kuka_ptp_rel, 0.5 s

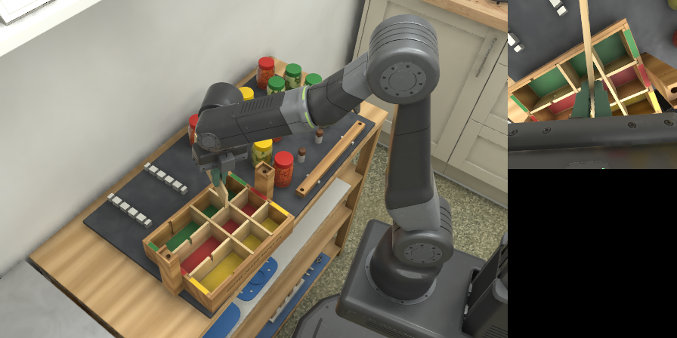R joints -14 26 92 2 59 54, 508 47 158, 4 3 -100, -65 -76 -5, 5. Torso joints 426. Base. Camera 158 679 1056, 25 -59 -77, -91 -42 3

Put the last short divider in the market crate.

PTP_REL {A1 -15.98, A2 -0.45, A3 4.04, A4 -1.40, A5 -2.01, A6 -0.58}
GRIP(0.0)
